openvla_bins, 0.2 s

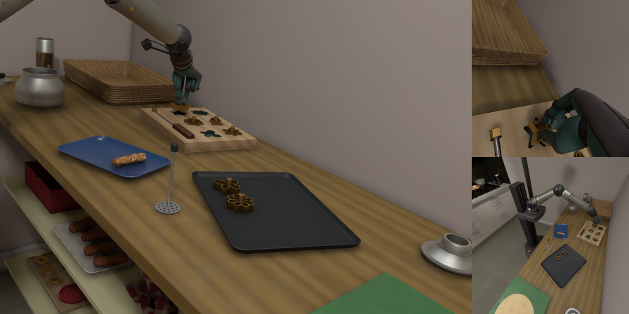R -174 -180 1397, -14 90 41, 24 -37 90, 5, tips 15 36 124, 24 55 125, 6 56 126, -10 43 56, -22 42 51. Base. Camera 412, 15 -93 -34

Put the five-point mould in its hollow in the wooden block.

128 131 129 130 119 122 0 128 128 128 128 128 128 128 128 128 128 128 128 128 128 128 128 128 128
